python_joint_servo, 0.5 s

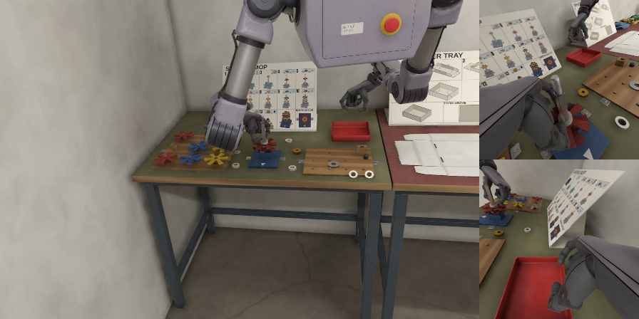R joints 18 2 82 42 -92 -39, 482 -153 866, -34 22 -92, 62 78 -4, 21, tips 15 22 108, 23 71 109, 5 43 74, -11 40 66, -27 37 59. L joints -17 23 116 56 -73 -19, 324 236 861, -26 -31 -91, -82 57 4, 17, tips 15 -23 108, 23 -66 110, 5 -45 63, -12 -43 56, -28 -40 51. Torso joints 553. Base. Camera -994 308 1494, 88 2 -47, -4 -99 -10
right.servo_j([0.321, 0.034, 1.429, 0.732, -1.605, -0.676])
right.gripper.move(0.021)
right.move_thumb(0.015, 0.022, 0.108)
right.move_index(0.023, 0.071, 0.109)
right.move_middle(0.005, 0.043, 0.074)
right.move_ring(-0.011, 0.040, 0.066)
right.move_little(-0.027, 0.037, 0.059)
left.servo_j([-0.296, 0.406, 2.020, 0.979, -1.277, -0.334])
left.gripper.move(0.017)
left.move_thumb(0.015, -0.023, 0.108)
left.move_index(0.023, -0.066, 0.110)
left.move_middle(0.005, -0.045, 0.063)
left.move_ring(-0.012, -0.043, 0.056)
left.move_little(-0.028, -0.040, 0.051)
torso.move(0.553)
base.move(0.000, 0.000, 0.000)

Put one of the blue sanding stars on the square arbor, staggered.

right.servo_j([0.320, 0.034, 1.430, 0.733, -1.606, -0.676])
right.move_thumb(0.015, 0.021, 0.108)
right.move_ring(-0.012, 0.041, 0.065)
right.move_little(-0.027, 0.038, 0.059)
left.servo_j([-0.213, 0.516, 1.962, 1.089, -1.277, -0.314])
left.gripper.move(0.021)
left.move_thumb(0.015, -0.021, 0.108)
left.move_index(0.023, -0.071, 0.109)
left.move_middle(0.005, -0.043, 0.073)
left.move_ring(-0.012, -0.041, 0.065)
left.move_little(-0.027, -0.038, 0.058)
